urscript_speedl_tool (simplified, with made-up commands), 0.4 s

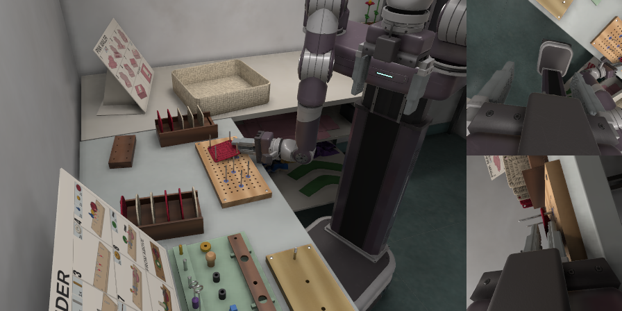R 15 675 1015, -92 14 35, 13 99 -6, 15. L 276 298 612, 0 100 0, -68 0 73, 94. Base. Camera 718, 0 58 82, 100 -1 0

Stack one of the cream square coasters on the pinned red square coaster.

right: speedl(in_tool([0.046, -0.020, -0.051, 0.00, 0.00, 0.00]), a=5)
right: rq_move(214)
left: speedl(in_tool([0.000, 0.001, 0.000, 0.00, 0.00, 0.00]), a=5)
left: rq_move(0)
set_base([0.000, 0.000, 0.000])
